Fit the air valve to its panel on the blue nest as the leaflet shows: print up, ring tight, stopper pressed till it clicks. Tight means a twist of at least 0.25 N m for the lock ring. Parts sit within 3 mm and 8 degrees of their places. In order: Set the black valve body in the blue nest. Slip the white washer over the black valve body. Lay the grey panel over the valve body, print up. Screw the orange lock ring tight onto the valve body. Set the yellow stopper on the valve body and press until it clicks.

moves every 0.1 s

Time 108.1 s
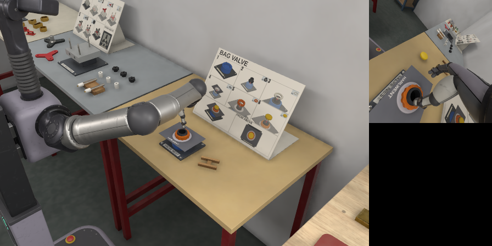C536 R491698530501600495433504574066t512500604i520579605m506578605r491534555e471640454

R477501514497434502500
R476502514496433502500
R476502514496433501500
R475502514495433499500
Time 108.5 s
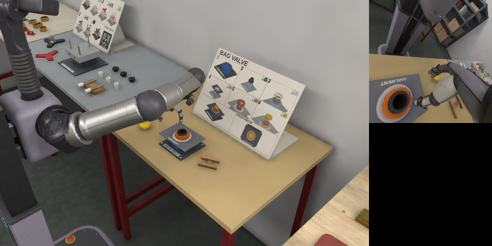C536 R484699534504600493401504512066t512500604i520579605m506578605r491534555e473641473

R475503514495433497500
R474504514495434495500e486489546
R474505514495434493500
R474505513496434490500
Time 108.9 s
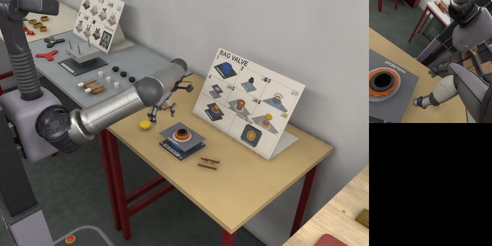C536 R477700538513599494417507444066t512500604i520579605m506578605r491534555e469639488

R473506513497434488500
R473507512497435486500
R472508513498436484500
R472510512500436482500
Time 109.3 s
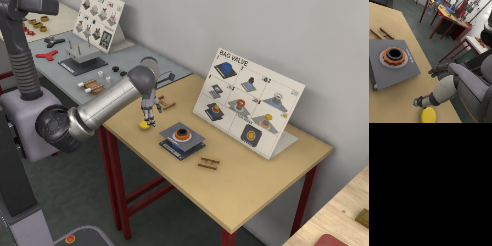C536 R470702542526597503466512407066t512500604i520579605m506578605r491534555e464633495

R472511512501436480500
R473512512503437479500
R473512512503438479500
R475511511503441480500e488488505
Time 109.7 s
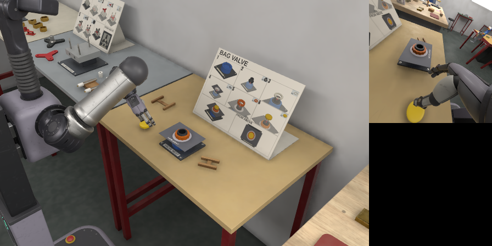C536 R462706547537588530543512411066t512500604i520579606m506578605r491534555e459627498

R477510510503445482500
R480509508503454485500
R484507507502464488500
R489504504501477493500
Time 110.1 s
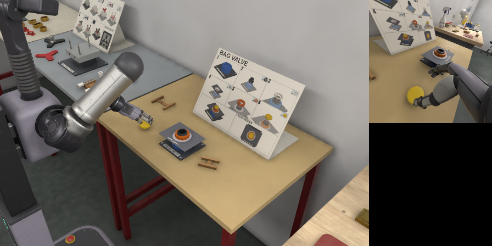C536 R455709550530581551584503446066t512500604i520579606m506578605r491534555e456625499

R494502503
hold
hold
hold
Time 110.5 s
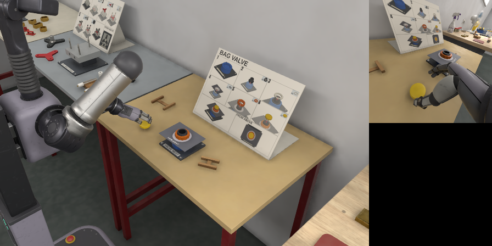C536 R454710551527580554589500455066t512500604i520579606m506578605r491534555e455624499

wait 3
Rt500497500i498503500m499488498
Rt500494500i496507500m498472487
Rt500491499i494509498m499462468
Rt500492499m500472463
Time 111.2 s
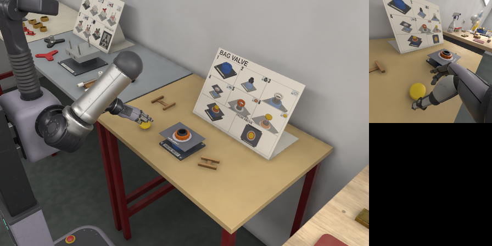C536 R454710551527580554589500455060t512493604i515587605m504544584r491534555e455624499

Rm501486474
hold
Rm501499494
hold
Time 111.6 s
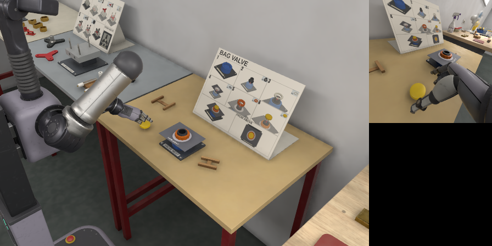C536 R454710551527580554589500455059t512489603i513585605m505537565r491534555e455624499

R500504502t500508501i499492500m500500497
R502512506501500499500t500512501i499488500
R504519509t500514501
R505524511501501499500t500506501i500499500
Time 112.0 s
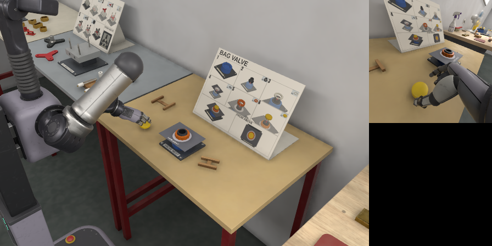C536 R454712552528579554589500455043t512500604i512574605m505537563r491534555e456626502

R505524511t501519500i501486500m500500498r500500499
R504522509t500502500i500497500m500499500r500500501
R502517505t501514499i501484499m500500499r500500499
Rt500495499i500506499m500500501r500500501
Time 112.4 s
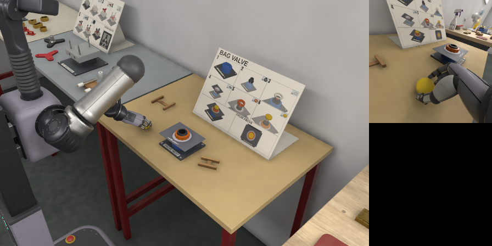C536 R456720555528579554589500454026t513512605i513564606m505537562r491534555e456631507

R500504501i500506500
Rt499493500i499509500
Rt500497500i500504500
Rt500499500i500501500
hold
Rt500505500i500496500
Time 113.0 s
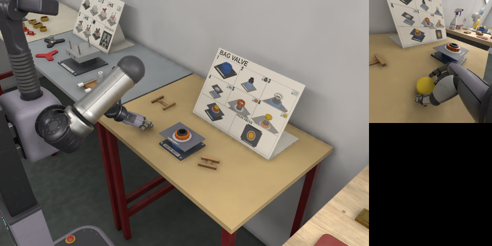C536 R456721555528579554589500454037t513506604i513573605m505537562r491534556e456632508

Rt500505500
Rt500505500i500496500
Rt500504500i500495500
Rt500504500
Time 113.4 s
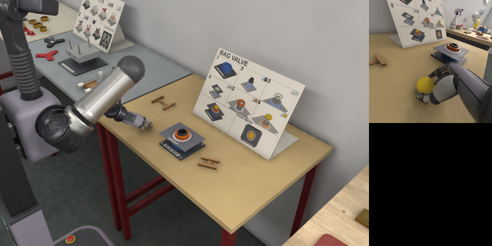C536 R456721555528579554589500454028t513512604i513567605m505537562r491534556e456632508

Ri500495500
Rt500499500i500499500
Rt500503500i500496500
Rt500508499i501492499m500500498r500500498
Rt501512498i501489498m500500497
R499496500r500500497
R499490500t501513498i501488498m500500497
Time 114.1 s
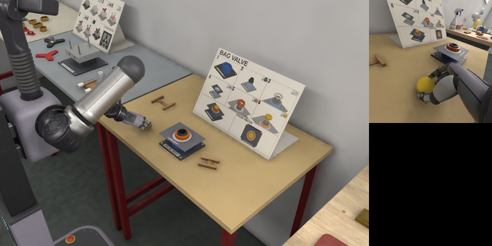C536 R456720555528579554589500454025t513513604i513565605m505537560r491534553e456632508

R499480500r500500498
R500470499m500500497r500500498
R507462494500503500500r500500498
R518459485500506500500
